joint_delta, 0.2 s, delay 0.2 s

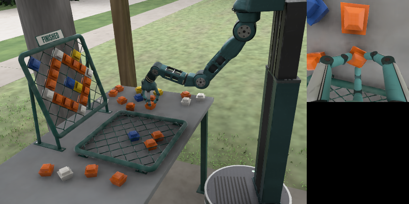R joints 12 31 77 -12 -70 -162, 596 -134 42, 0 0 -100, -87 50 0, 36, tips 0 -25 151, 23 13 152, -24 14 152. Torso joints 645. Base. Camera 335 1429 803, 14 -89 -43, -99 -12 -7

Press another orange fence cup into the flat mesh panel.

R486520584486394505485t500518491i475485486m525485486
